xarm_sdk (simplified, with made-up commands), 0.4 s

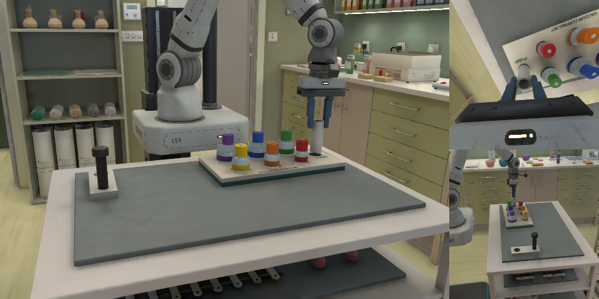R 457 263 119, -1 0 -100, -23 -97 1, 30. Base. Camera 1320 -330 351, -89 35 -29, 36 93 1
arm.set_servo_cartesian([457.4, 262.6, 118.7, 179.7, 0.4, -13.3])
arm.set_gripper_position(232)
base.move(0.0, 0.0, 0.0)

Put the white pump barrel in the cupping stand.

arm.set_servo_cartesian([456.5, 263.2, 111.4, 179.7, 0.4, -13.3])
arm.set_gripper_position(201)
